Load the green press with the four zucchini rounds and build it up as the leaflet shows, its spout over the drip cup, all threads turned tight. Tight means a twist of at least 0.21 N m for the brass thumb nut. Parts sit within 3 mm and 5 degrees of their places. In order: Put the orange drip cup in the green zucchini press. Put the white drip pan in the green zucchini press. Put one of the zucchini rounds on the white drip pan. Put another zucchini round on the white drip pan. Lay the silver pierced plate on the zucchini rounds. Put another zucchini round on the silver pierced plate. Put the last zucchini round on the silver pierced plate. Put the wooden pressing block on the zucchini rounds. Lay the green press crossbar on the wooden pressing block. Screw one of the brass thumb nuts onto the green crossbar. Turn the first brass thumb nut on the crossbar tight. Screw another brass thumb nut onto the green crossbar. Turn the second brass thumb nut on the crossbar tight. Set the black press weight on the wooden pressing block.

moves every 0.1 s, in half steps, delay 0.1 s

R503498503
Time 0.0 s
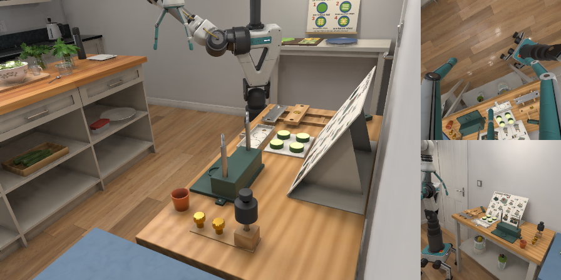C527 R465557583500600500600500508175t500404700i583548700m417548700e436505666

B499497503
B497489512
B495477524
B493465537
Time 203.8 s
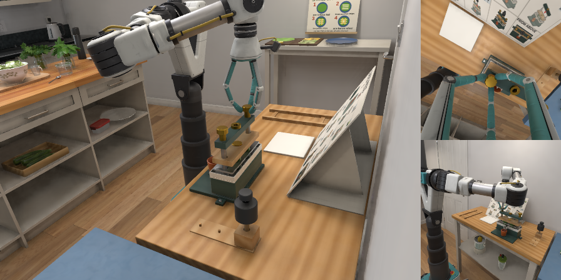C527 R521586464500600500441500419024t500482698i515509699m484510699e437537450

R499496504500646500500
R499496504500646500500i476487490
R499496504500648500500e489496501
R499496504500648500500t500521493i473485488m525483489
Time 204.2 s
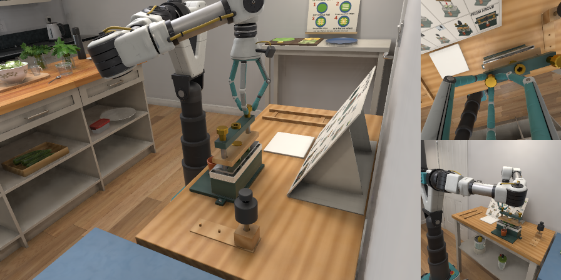C527 R521587464500600500401500488024t500482698i515509699m484510699e437537451

R499496504500644500500
R500496506500624500500
R500496506500602500500
R500496506498584499500
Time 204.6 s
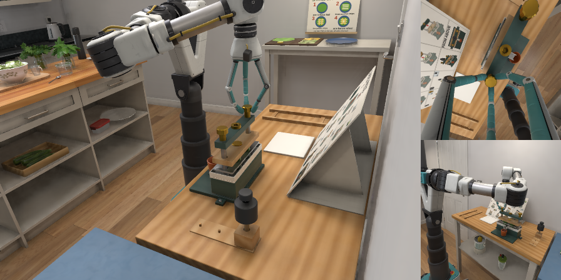C527 R521587464500600500416500555023t500482698i516509699m485510699e437537451

R500496503498576499500t500522492i470485487m526481488
R500496503500566500500t500523492i468485486m526480487
R500496503500560500500i467486486m525479487
R500496503500554500500i467488486m524477487
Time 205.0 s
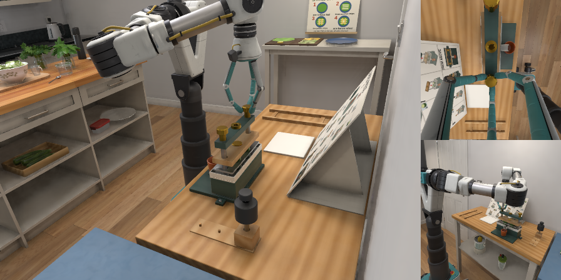C527 R521587464500600500452500588023t500482698i517506699m487512698e437537451

R499496504500548500500i466489486m524476487
R499496504500534500500i465491486m523475487
hold
Ri464492486m522473487
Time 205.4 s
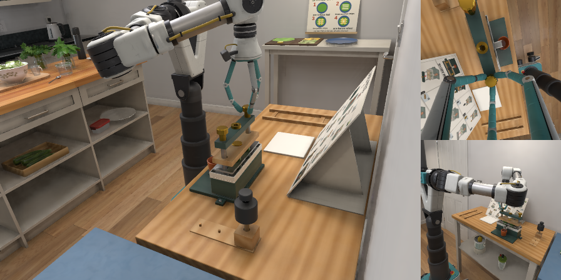C527 R521587464500600500475500597023t500482698i517506699m487513698e437537451

hold
Ri464493486m521472487
hold
R500496503500506500500i464493486m521471487
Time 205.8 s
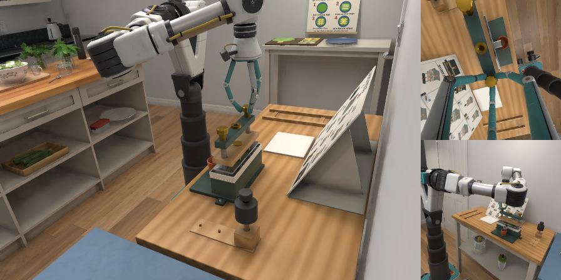C527 R521587464500600500476500597023t500482698i517507699m487512698e437537451

R502496504500514500500
R502496504500520500500m520470486
R502496504500524500500
R500496503500526500500t501523492i464494485m520469486
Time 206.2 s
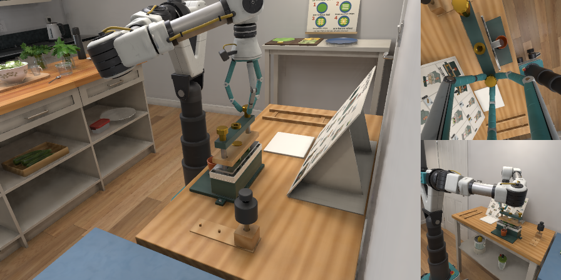C527 R521587464500600500483500598023t500482698i516507699m487512698e437537451

R500496503500526500500
R500496503498528499500t501523492i463494485m519468486
R499496504500528500500
R499496504500528500500t501522492i462495485m523475486
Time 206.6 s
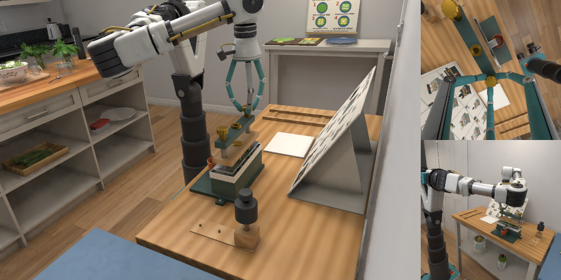C527 R521587464500600500494500600023t500482698i517508699m484507698e437537451

R500496503500526500500
R500496503500526500500e489492501
R499496504500526500500
R499496504500528500500
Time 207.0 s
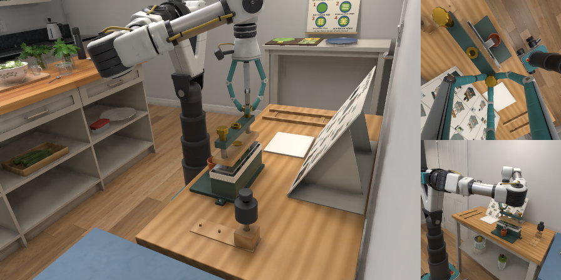C527 R521587464500600500510500600023t500482698i517507699m484508698e437537451

R499496504500528500500
R499496504498524499500t501522493i461497485
hold
hold
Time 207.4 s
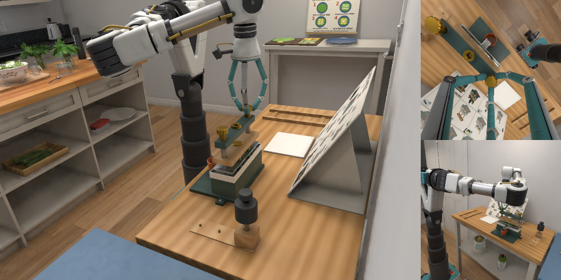C527 R521587464500600500523500597023t500482698i517507699m485509698e437536451

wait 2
Rt500511497i482495494m512487495
Rt500499500i500500501m500500501
Ri501501500m499500500
R499494504t500499500m498500500
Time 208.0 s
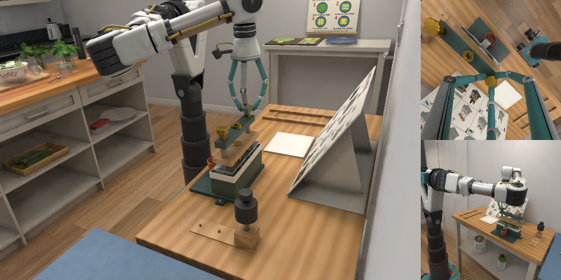C527 R521586464501600500524500597025t500481699i518506699m485511699e436536451

R500488503t500499499i501502499m498500499
R500474503t500498500i501502500m498501500
R500452497t500491500i507506500m492504500
R497434485t500486501i511509501m487506501
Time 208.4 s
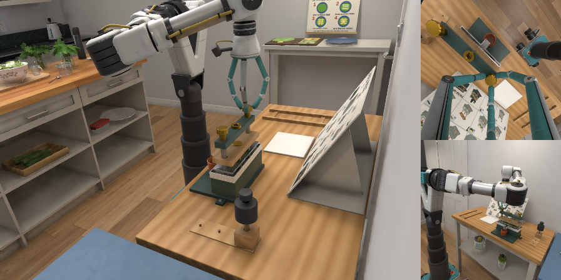C527 R521584464501600500525500597030t500478699i520509699m482512699e437536451

R492432448t500485500i513509500m486507500
R487446412t500490500i509506500
R483472382t500495500m495503500
R480496367499500502500
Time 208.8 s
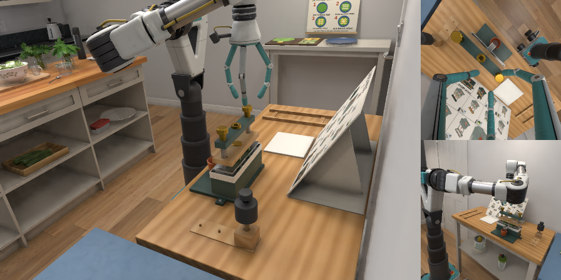C527 R520575455501600500525500597064t500461699i533519699m467519699e437534450

R480516364499500502500
R480526364
R479530365
R480532364
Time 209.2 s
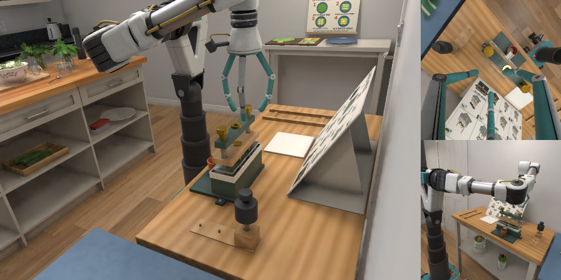C527 R517577432500600501525499597066t500461699i534519699m466520699e435534451

R480532364
R482534365
R482536368
R482540371
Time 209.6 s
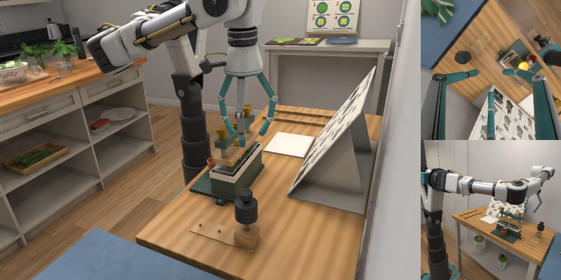C527 R514583409500600501525499597066t500461699i534519699m466520699e438534450

R483546379
R487550393
R490550420
R494544449
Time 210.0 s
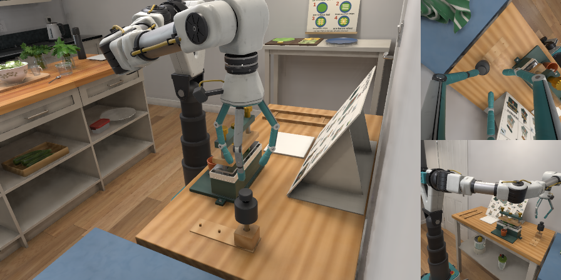C527 R511591389500600502525499597066t500461699i534519699m466520699e446535450

R497530476
R497518492
hold
hold
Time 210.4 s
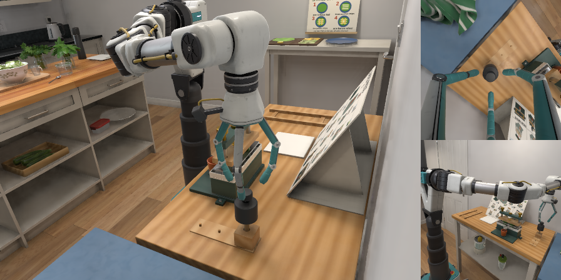C527 R510596384500600501525499597066t500461699i534519699m466520699e449536450

hold
hold
R499508504
R500520503
R500538503
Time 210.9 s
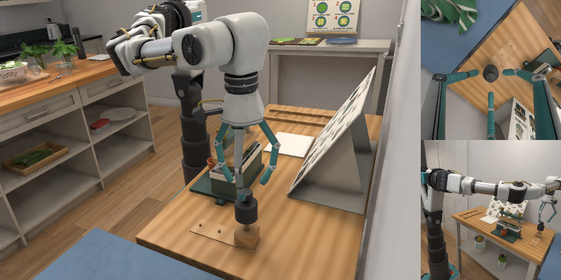C527 R510597384500600500525500597066t500461699i534519699m466520699e449536450

R500550503
R499552504
R499546504
R499536504
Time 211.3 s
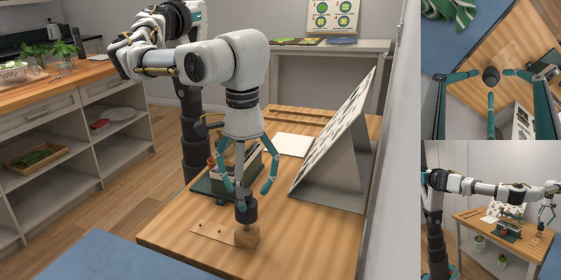C527 R510605384500600500525500597066t500461699i534519699m466520699e449539450

R499526504
hold
R499504504
hold
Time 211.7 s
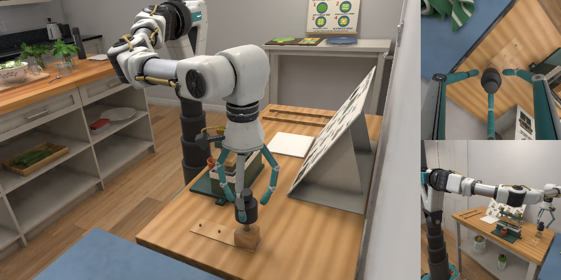C527 R510610384500600500525500597066t500461699i534519699m466520699e449541450

hold
hold
Rt500504500i496498500m504497500
hold
Rt500504500i496498500m504498500
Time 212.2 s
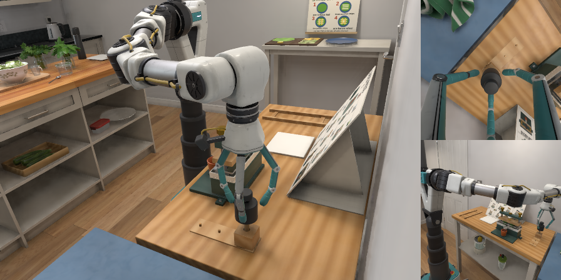C527 R510611384500600500525500597062t500463699i532518699m468518699e449541450

Rt500504500i496498500m504498500
Rt500504500i496498500m504498500
Rt500504500i496498500m504498500
Rt500504500i496498500m504498500
